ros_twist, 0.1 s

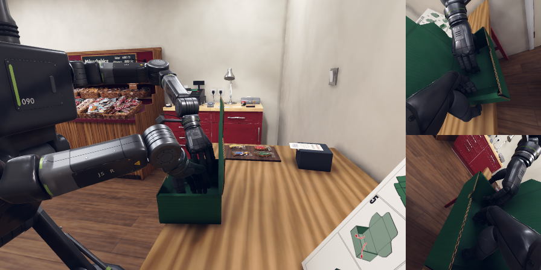R 550 -39 867, 24 1 -97, 0 100 1, 75, tips 13 2 124, 20 92 125, 4 93 126, -13 94 122, -28 93 108. L 531 104 896, 6 8 -99, -50 87 4, 34, tips 15 -22 123, 21 -67 124, 4 -75 125, -12 -84 121, -27 -77 109. Base. Camera 691 -535 1189, -20 95 -25, 98 20 -2

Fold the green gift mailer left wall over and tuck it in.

right_twist: {linear: {x: 0.000, y: 0.000, z: 0.000}, angular: {x: 0.00, y: 0.00, z: 0.00}}
right_gripper: {position: 0.076}
right_thumb: {thumb_x: 0.000, thumb_y: 0.000, thumb_z: 0.000}
right_index: {index_x: 0.000, index_y: 0.000, index_z: 0.000}
right_middle: {middle_x: 0.000, middle_y: 0.000, middle_z: 0.000}
right_ring: {ring_x: 0.000, ring_y: 0.000, ring_z: 0.000}
right_little: {little_x: 0.000, little_y: 0.000, little_z: 0.000}
left_twist: {linear: {x: 0.020, y: 0.020, z: -0.021}, angular: {x: 0.24, y: -0.14, z: -0.56}}
left_gripper: {position: 0.029}
left_thumb: {thumb_x: 0.000, thumb_y: 0.000, thumb_z: 0.000}
left_index: {index_x: 0.000, index_y: 0.000, index_z: 0.000}
left_middle: {middle_x: 0.000, middle_y: 0.000, middle_z: 0.000}
left_ring: {ring_x: 0.000, ring_y: 0.000, ring_z: 0.000}
left_little: {little_x: 0.000, little_y: 0.000, little_z: 0.000}
cmd_vel: {linear: {x: 0.000, y: 0.000}, angular: {z: 0.00}}
